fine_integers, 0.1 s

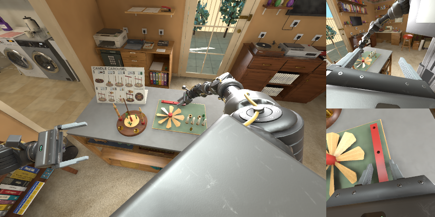R 551 -583 25, 49 42 -76, 65 -76 -1, 46. L 427 54 369, -37 -93 -7, -88 37 -29, 110. Base. Head -39 50. Camera 110 -49 757, 50 -41 -76, -64 -77 0
55077,-58338,2514,-25719,-9438,-9349,4550,42679,5355,36862,7712,-15902,11153,11000,0,0,0,-6889,8703

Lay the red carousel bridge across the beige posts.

55123,-58357,2520,-25786,-9469,-9255,1350,42681,5355,36858,7713,-15900,11156,11000,0,-2,-1,-6889,8703
